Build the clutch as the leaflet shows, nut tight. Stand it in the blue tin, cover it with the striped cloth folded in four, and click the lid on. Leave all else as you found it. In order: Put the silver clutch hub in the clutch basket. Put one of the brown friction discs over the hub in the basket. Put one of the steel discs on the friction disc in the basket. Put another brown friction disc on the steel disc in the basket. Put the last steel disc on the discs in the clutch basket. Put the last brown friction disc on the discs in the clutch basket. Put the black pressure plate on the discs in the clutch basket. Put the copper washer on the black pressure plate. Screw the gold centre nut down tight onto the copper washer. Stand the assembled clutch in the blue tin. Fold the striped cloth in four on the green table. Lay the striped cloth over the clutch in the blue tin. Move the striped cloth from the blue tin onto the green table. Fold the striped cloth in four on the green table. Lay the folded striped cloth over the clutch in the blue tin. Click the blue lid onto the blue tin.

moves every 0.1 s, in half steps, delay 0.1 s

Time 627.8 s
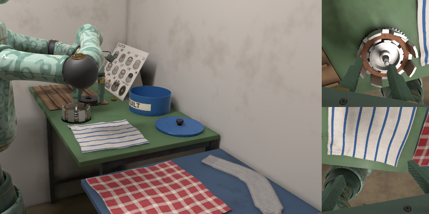C519 R445592529500600500577500436110e453551459 L419616598501600500501500400044e370569654

L500500609500482502500e436500537
L502506607502482500500e441500530
L502514605502482500500e447506523
L500520605502482500500
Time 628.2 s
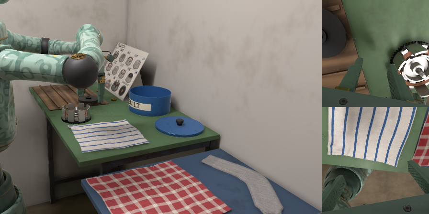C519 R445592529500600500577500436110e453551459 L420616620501600500514500401044e358570661

L499522601500482500500
L500520591500484500500
L502516572502488500500
L500510548502492500500
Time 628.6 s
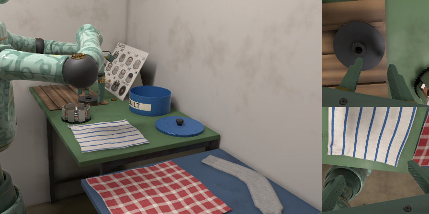C519 R445592529500600500577500436110e453551459 L420621640501600499526499403044e351571663

L500506528502494500500
hold
hold
hold
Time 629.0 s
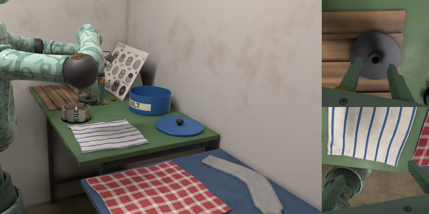C519 R445592529500600500577500436110e453551459 L420622645501600500529500404044e350571664

hold
hold
L500498498
hold
L500498498
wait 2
L500508498
L498518500
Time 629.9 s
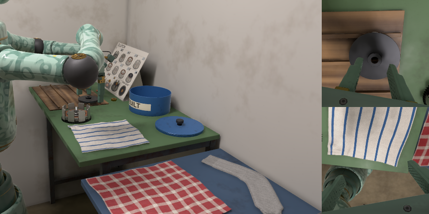C519 R445592529500600500577500436110e453551459 L421622645501600500529500404044e350572664

L498524500
L498524500
L498522500
L500518500
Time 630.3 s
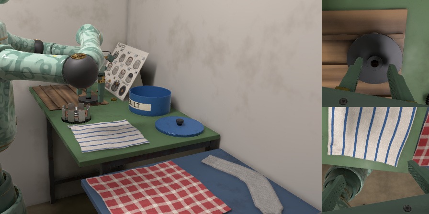C519 R445592529500600500577500436110e453551459 L420627645501600500529500404044e350574663

L500510500
hold
hold
L498500500500500500460
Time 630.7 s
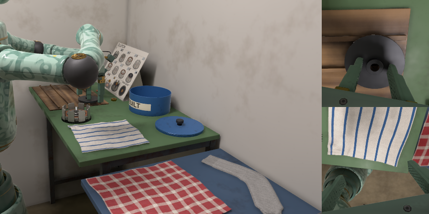C519 R445592529500600500577500436110e453551459 L421629645501600500529500404044e350575663

L500500500500500500460
L500500498500500500461
hold
hold
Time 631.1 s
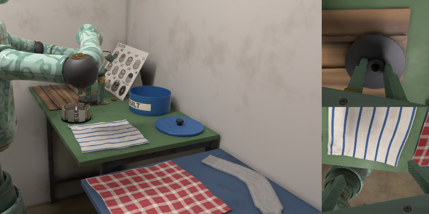C519 R445592529500600500577500436110e453551459 L421629645501600500529500404029e350575663

hold
L498488500
L499474496500502500500
L499460478500506500500
L498450456500514500500
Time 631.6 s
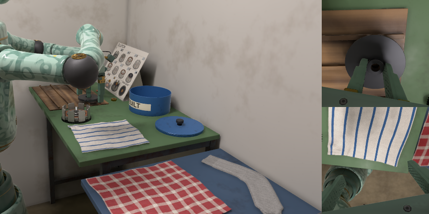C519 R445592529500600500577500436110e453551459 L420625643501600500527500404029e350573663

L499450430500522500500
L499454413500526500500
L499460403500528500500
L497464402500530500500
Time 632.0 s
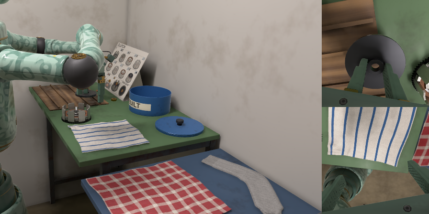C519 R445592529500600500577500436110e453551459 L420615627501600501510501401029e356569662

L497476400498530500500e553498477
L496488398498530500500
L498500395500530500500
L498504397500530500500
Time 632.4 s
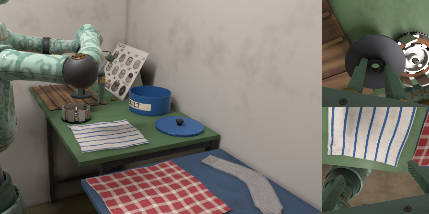C519 R445592529500600500577500436110e453551459 L419613606501600501488501401029e368568656

L497508404498528500500
L497506416498526500500e549516457
L498504440500518500500
L499502462500512500500
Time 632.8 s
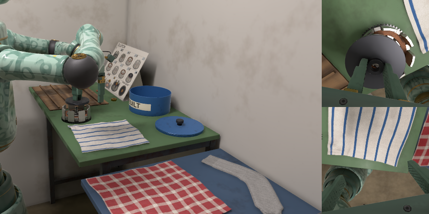C519 R445592529500600500577500436110e453551459 L419614589501600501471501404029e378571648

L500500484
hold
L498498500
hold
hold
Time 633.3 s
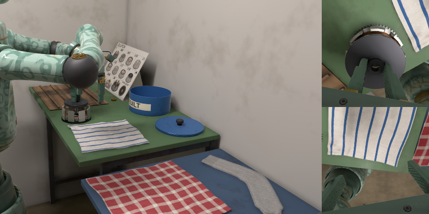C519 R445592529500600500577500436110e453551459 L419615587501600501469501405029e379571647

hold
hold
L498500502
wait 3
L500506498
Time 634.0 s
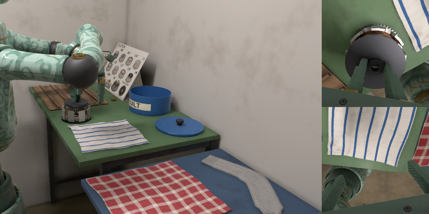C519 R445592529500600500577500436110e453551459 L419615587501600501469501405029e379571647

L499514496
L500522498
L500524498
L498524500
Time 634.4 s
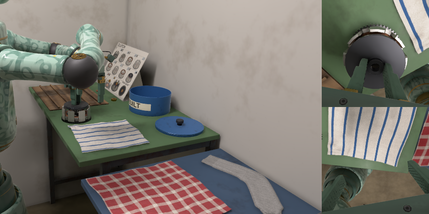C519 R445592529500600500577500436110e453551459 L419619587501600501469501405029e379574646

L498524498
L498524500500500498500
L500522500
L500518500
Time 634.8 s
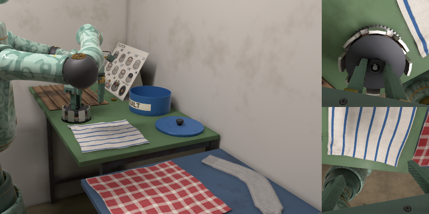C519 R445592529500600500577500436110e453551459 L419625587501600500468501405029e377578646

L500512500
hold
hold
hold
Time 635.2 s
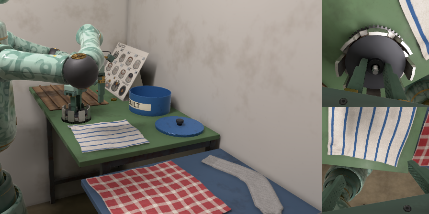C519 R445592529500600500577500436110e453551459 L419626587501600500468501405029e377580646

L498498498500500500515
hold
hold
L500498500
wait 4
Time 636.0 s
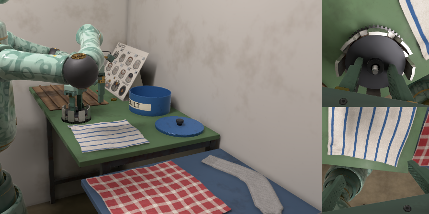C519 R445592529500600500577500436110e453551459 L419626587501600500468501405044e377579646

L498494500
L498484500
L500464500e508478503
L500438498e515458504
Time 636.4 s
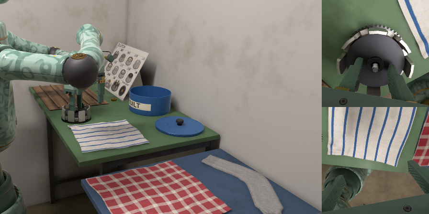C519 R445592529500600500577500436110e453551459 L419623587501600500469501405044e378577646

L500422498e517442506
L500418500e515432506
L498432500e513442504
L498454500500498502500e508464501
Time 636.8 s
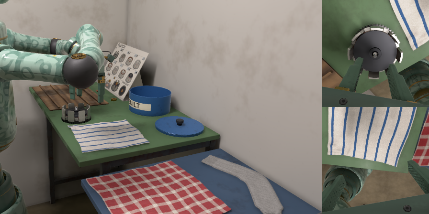C519 R445592529500600500577500436110e453551459 L419607587502600501469501405044e381565647

L498478500e504482499
L500490500
hold
hold
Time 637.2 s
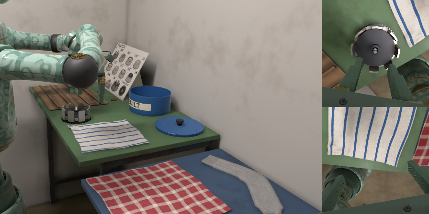C519 R445592529500600500577500436110e453551459 L419604587501600501469501405044e381562647

hold
B501502496
B504508484
B509516466
B514524450
B518529438
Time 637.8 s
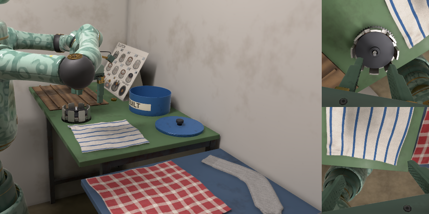C519 R445592527500600500572500431110e447551456 L422604586501600501463501407044e392562649

B520531432
B519531432
B517529438
B515525448
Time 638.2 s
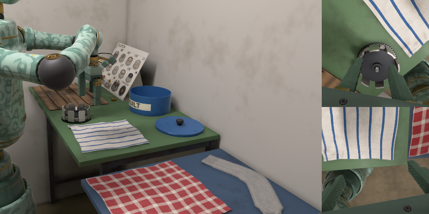C519 R446593520500600500556500417110e434551450 L436604582501600501445501417044e416562651

B511518463
B505509481
hold
hold
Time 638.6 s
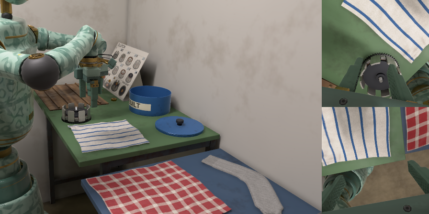C519 R446593518500600500550500413110e429551449 L440605581501600500439501421044e425562650

hold
hold
hold
hold
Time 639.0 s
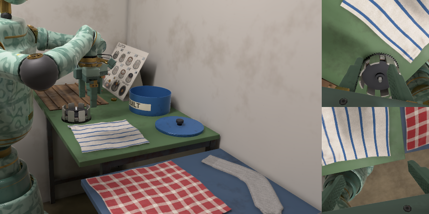C519 R446592518500600500550500413110e429551449 L440604581501600500439501421044e425562650

L497502510500496500500
L496504527500492500500
L491510552500486500500
L488514574500480500500
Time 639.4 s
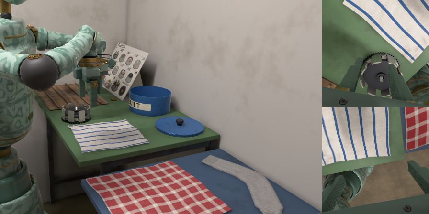C519 R446592517500600500550500413110e429551449 L440605584501600500442501419044e422563656

L486518593500474500500e440512579
L485518601500470500500e428514580
L483520603500470500500e421510577
L484520605500470500500e416506570
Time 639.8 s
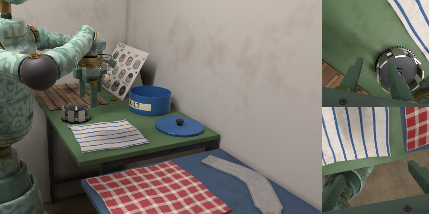C519 R446592518500600500550500413110e429551449 L437609603501600500459500409044e408565673

L486520605502470502500
L486520605502470500500
L483520603502470500500
L483520603500470500500
